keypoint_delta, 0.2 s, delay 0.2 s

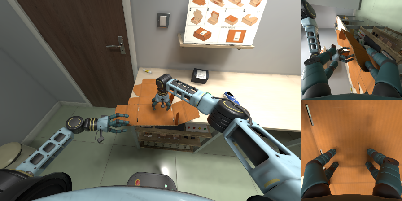R 70 558 417, 0 100 0, -100 0 3, 70, tips 18 -43 131, 19 43 131, -19 43 131, -19 -42 131. L -137 494 257, 93 31 20, -30 95 -6, 70, tips 19 43 131, 19 -43 131, -19 -43 131, -19 43 131. Base. Camera 575, 0 76 65, 100 0 0

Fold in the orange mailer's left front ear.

R501509499503501501494501500t501500500i500502500m500500500r500499500 L538481594504500462506501451t500501500i500500501m500500500r500500500 B500500500
